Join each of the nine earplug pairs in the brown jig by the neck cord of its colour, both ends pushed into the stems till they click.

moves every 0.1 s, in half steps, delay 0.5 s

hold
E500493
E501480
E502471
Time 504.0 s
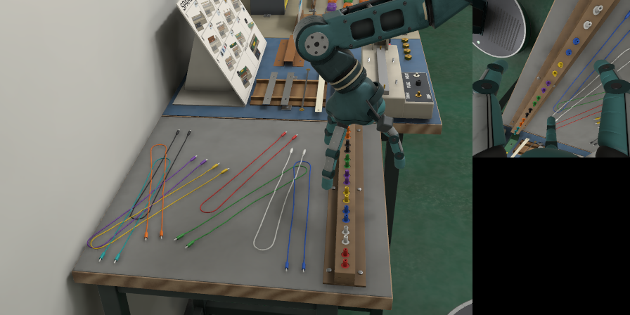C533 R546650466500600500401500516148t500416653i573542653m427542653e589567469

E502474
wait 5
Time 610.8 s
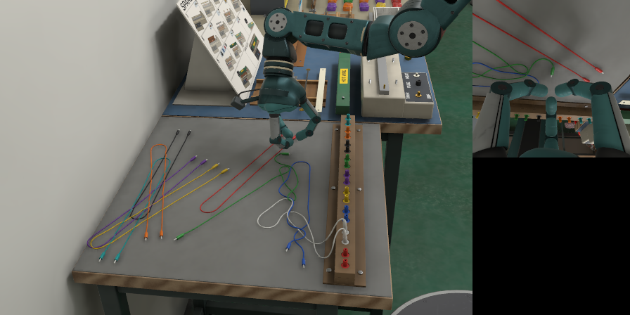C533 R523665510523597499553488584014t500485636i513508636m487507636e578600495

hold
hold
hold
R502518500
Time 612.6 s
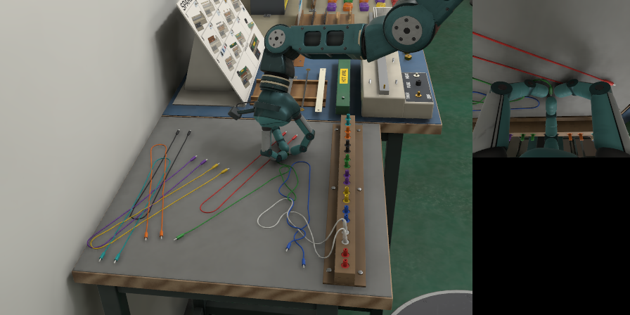C533 R520674510522597495567489573013t500485636i513507636m487507636e576598497

hold
Rt500501499i499499499m501500499
Rt500504498i496497497m502499497
Ri495497497m503498497
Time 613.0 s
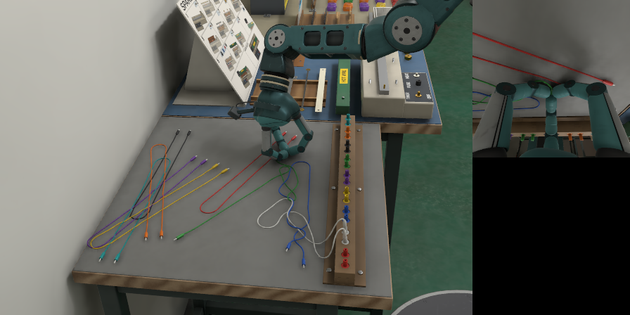C533 R520674510521598495567489573005t500490637i509505636m491505637e576598497

hold
Rt500503498i495497497m504498498
Rt500504498m504497498
Ri494497496m505497497
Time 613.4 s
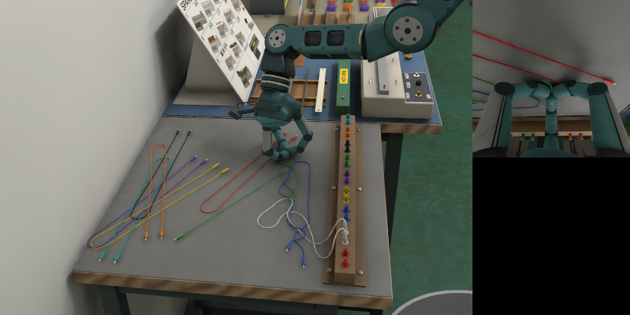C533 R521674510522597495567489573004t500488636i511506636m494503636e576598497

hold
hold
Ri495497497m504498498
Rt500500499i498499498m499500499
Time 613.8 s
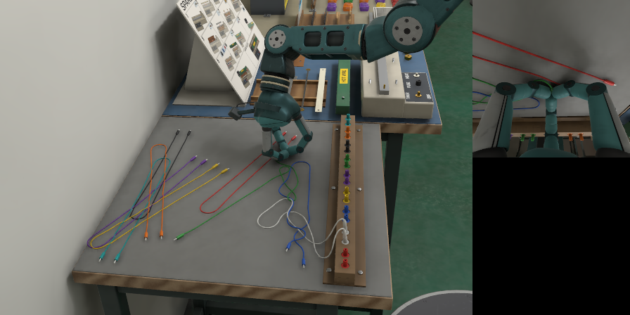C533 R520674510522597495567489573002t500490635i509505635m494503635e576598497

Rt500496500i503501500m494503501
Rt500495501i504502501m493504502
Rt500495502i505503502
Rt500495502
R498502500i504502502
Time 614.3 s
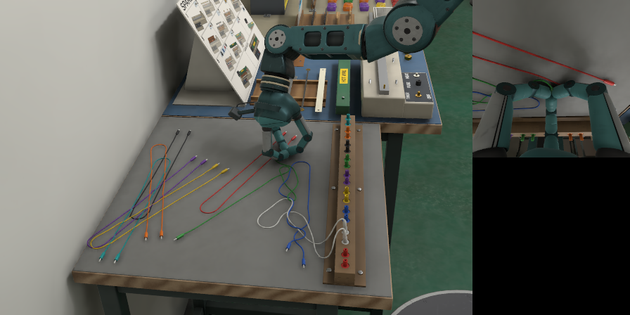C533 R520674510522597495567489573001t500490636i509505635m494503635e576598497

R496502501t500496502i504502502
R494502501t500504501i498499501m504498500
Ri497498501
R498504500m504497500
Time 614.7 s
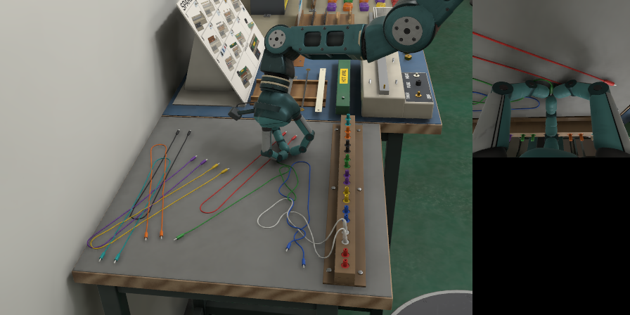C533 R520674510522597495567489573011t500487635i511507635m488507636e576598497

Rt500504501i496498501m504497500
Rt500499501i501500501m505497500
Rt500499500
Rm506497499
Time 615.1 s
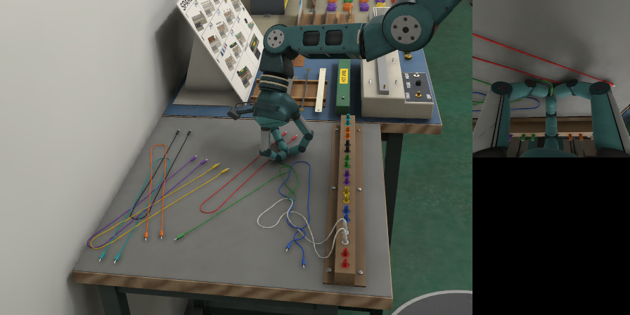C533 R520674510522597495567489573010t500487636i512507636m489506637e575598497

hold
Rt500501499i499499499m502499499
Rt500503498i496498497m503498497
Rt500504498i495497497m504498497
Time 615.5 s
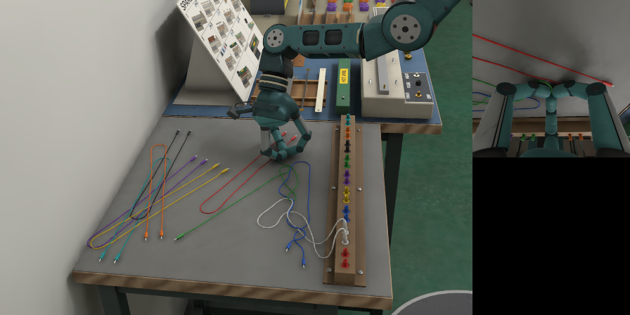C533 R520674510522597495567489573005t500489637i510506637m492505637e575597497

hold
hold
Rt500503498i495497497m504498497
Rt500504498m505497497
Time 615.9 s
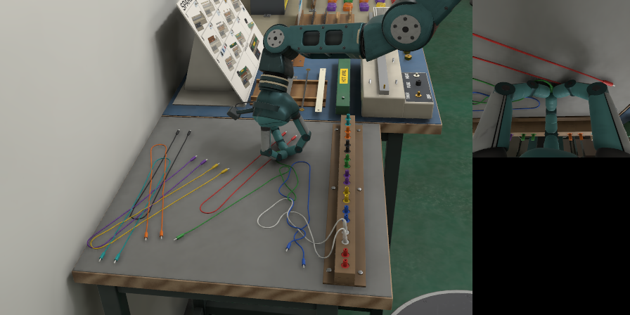C533 R520674510522597494567489573003t500489636i510506636m494503636e575597497

Rt500504497i494496496m506497496
hold
hold
R500500500
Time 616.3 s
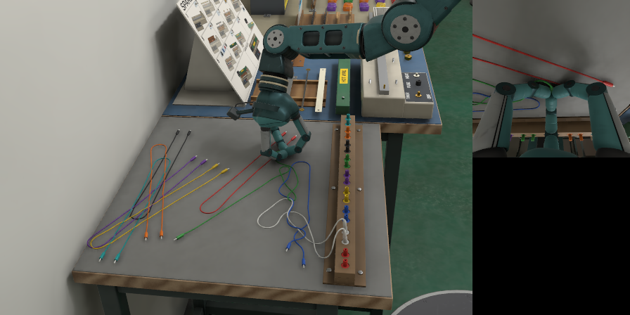C533 R520674510522597495567489573001t500490636i509505636m495503635e575597497

hold
hold
hold
hold
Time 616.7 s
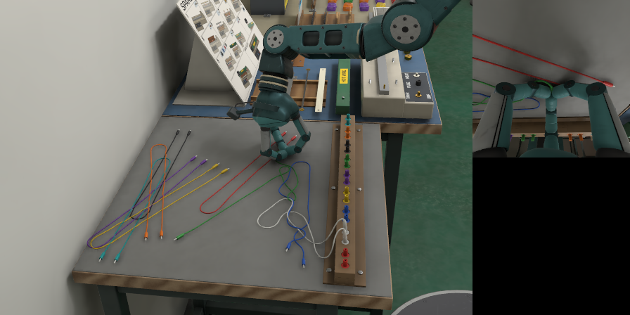C533 R520674510522597495567489573001t500490636i509505636m495503635e575597497

hold
hold
hold
Rt500505497
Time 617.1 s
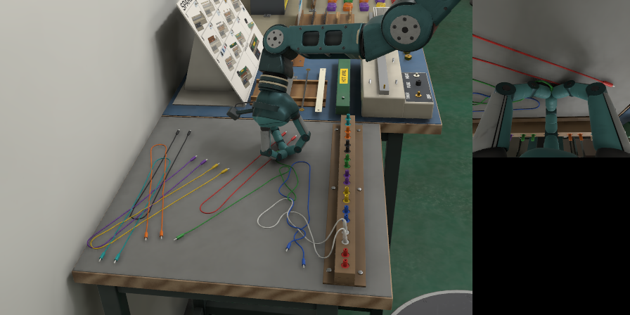C533 R520674510522597495567489573001t500490636i509505636m495503635e575598497

R500502500t500502498i497498497m501499498
Rt500498500i501501500m495503501
Rt500495501i504502501m492505502
R500502500t500495501i504503501
Rt500495501i505503501m495503501
hold
